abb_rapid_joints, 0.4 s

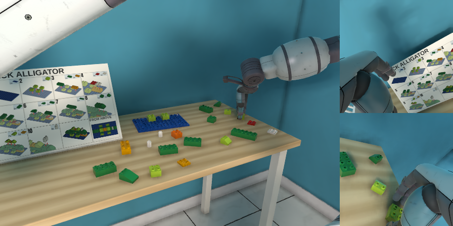R joints 46 57 -71 101 17 -75 104, 609 -409 768, 3 -2 -100, 68 -73 4, 47, tips 22 24 153, 29 92 155, 6 92 154. L joints 33 53 -3 112 50 -89 20, 637 451 1133, 0 0 -100, -100 0 0, 119, tips 21 14 152, 30 -130 154, 6 -130 154. Torso joints 561. Base. Camera -151 461 1199, 78 -50 -37, -53 -85 1
T_ROB_R: MoveAbsJ [46.3,57.4,-70.6,100.8,17.3,-75.5,104.0], vmax, fine, tool0;
T_ROB_R: g_MoveTo 47.5;
T_ROB_R: Set_thumb [21.5,24.1,153.2];
T_ROB_R: Set_index [29.5,91.9,154.6];
T_ROB_R: Set_middle [5.8,92.0,154.3];
T_ROB_L: MoveAbsJ [32.9,53.3,-3.3,112.3,50.2,-88.6,19.6], vmax, fine, tool0;
T_ROB_L: g_MoveTo 119.0;
T_ROB_L: Set_thumb [21.4,13.5,151.9];
T_ROB_L: Set_index [29.9,-129.6,153.6];
T_ROB_L: Set_middle [5.8,-130.1,154.5];
Set_torso [560.9];
Set_base [0.0,0.0,0.0];

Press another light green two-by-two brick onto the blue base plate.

T_ROB_R: MoveAbsJ [46.2,57.4,-70.6,100.7,17.2,-75.4,104.0], vmax, fine, tool0;
T_ROB_R: g_MoveTo 36.0;
T_ROB_R: Set_thumb [21.5,31.3,153.2];
T_ROB_R: Set_index [29.5,84.7,154.6];
T_ROB_R: Set_middle [5.8,85.3,154.3];
Set_base [0.0,-0.1,0.0];
